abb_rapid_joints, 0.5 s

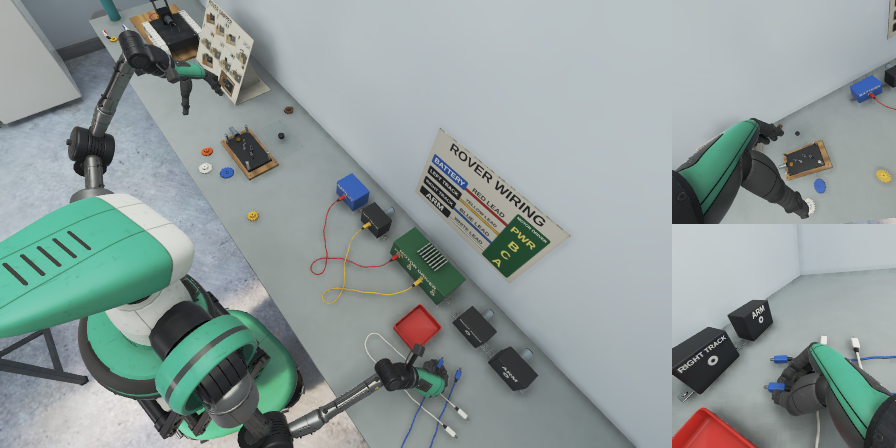R joints -7 28 28 100 1 -51 97, 461 -601 813, 71 -1 -70, -2 -100 0, 1, tips 16 34 125, 16 57 126, 6 43 73, -10 40 65, -21 39 58. L joints 95 67 -41 100 78 -105 25, 476 359 1234, 0 0 -100, -100 0 0, 96, tips 15 12 123, 21 -106 124, 4 -106 125, -13 -107 122, -28 -104 102. Torso joints 248. Base. Camera 116 -448 1911, 40 32 -86, 66 -75 3
T_ROB_R: MoveAbsJ [-6.6,27.7,28.0,99.8,0.6,-50.8,96.6], vmax, fine, tool0;
T_ROB_R: g_MoveTo 1.4;
T_ROB_R: Set_thumb [16.2,33.8,124.9];
T_ROB_R: Set_index [16.0,56.9,126.1];
T_ROB_R: Set_middle [6.2,43.5,72.6];
T_ROB_R: Set_ring [-10.0,40.5,64.7];
T_ROB_R: Set_little [-21.2,38.8,58.2];
T_ROB_L: MoveAbsJ [95.4,66.8,-40.8,99.5,77.8,-104.8,25.0], vmax, fine, tool0;
T_ROB_L: g_MoveTo 96.0;
T_ROB_L: Set_thumb [15.1,12.0,123.1];
T_ROB_L: Set_index [21.1,-105.7,124.2];
T_ROB_L: Set_middle [4.0,-106.2,125.3];
T_ROB_L: Set_ring [-12.5,-106.9,121.5];
T_ROB_L: Set_little [-28.1,-104.4,102.2];
Set_torso [248.1];
Set_base [0.0,0.0,0.0];

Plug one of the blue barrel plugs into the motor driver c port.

T_ROB_R: MoveAbsJ [-6.6,27.9,28.4,100.9,0.9,-52.2,96.5], vmax, fine, tool0;
T_ROB_R: g_MoveTo 0.0;
T_ROB_R: Set_thumb [16.1,49.3,120.0];
T_ROB_R: Set_index [18.0,42.5,121.1];
T_ROB_R: Set_middle [6.3,43.6,66.4];
T_ROB_R: Set_ring [-9.9,40.4,59.7];
T_ROB_R: Set_little [-20.7,39.4,54.0];
Set_base [0.2,0.0,0.0];
